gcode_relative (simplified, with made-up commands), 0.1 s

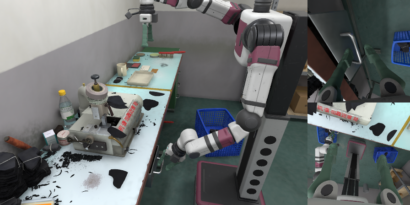R 523 65 1190, 0 0 -100, 0 -100 0, 100. L 397 315 676, 51 0 -86, -86 0 -51, 30. Camera 295 984 1412, 19 -84 -50, -98 -21 -1

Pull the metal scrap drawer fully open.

T2 G91 G1 X3.2 Y0.6 Z-5.8
